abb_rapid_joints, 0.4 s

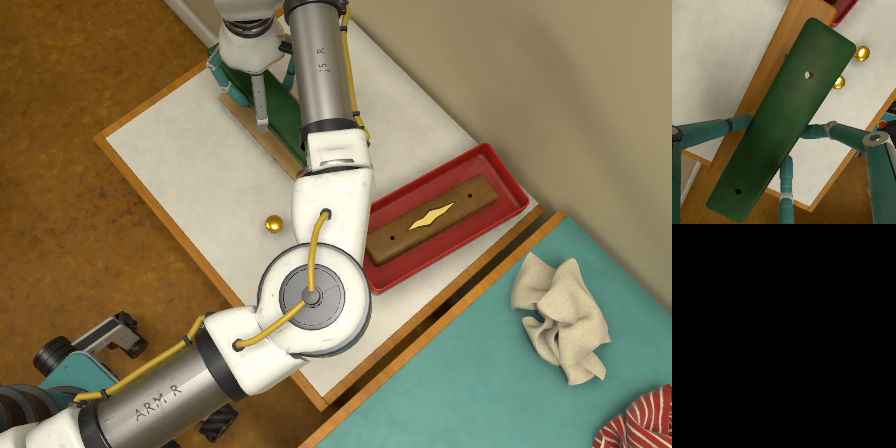R joints 105 24 -90 71 -83 96 58, 624 -44 173, -1 1 -100, -98 17 1, 50, tips 0 -46 199, 19 15 197, -19 14 197. Torso joints 280. Camera 314 -411 1018, 27 18 -94, 64 -76 3
MoveAbsJ [104.6,23.8,-90.2,71.3,-82.9,95.9,57.8], vmax, fine, tool0;
g_MoveTo 50.3;
Set_thumb [0.0,-46.2,198.8];
Set_index [19.5,14.5,196.9];
Set_middle [-19.4,14.4,196.9];
Set_torso [280.4];

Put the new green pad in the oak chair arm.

MoveAbsJ [103.3,23.4,-91.0,66.8,-84.5,94.6,52.4], vmax, fine, tool0;
g_MoveTo 35.1;
Set_thumb [0.0,-18.0,194.0];
Set_index [21.4,-3.9,193.8];
Set_middle [-22.0,-4.2,194.1];
